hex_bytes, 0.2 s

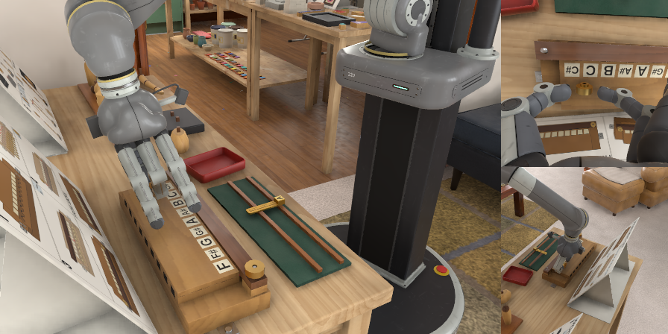R -161 408 675, 19 98 0, 46 -9 -88, 38, tips 0 -32 158, 30 124 157, 0 30 160, -30 125 157. Camera 476, 1 48 88, 100 -1 0

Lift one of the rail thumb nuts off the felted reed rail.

7FA800804800800800C3D80081F8008008008008007DE803800800800
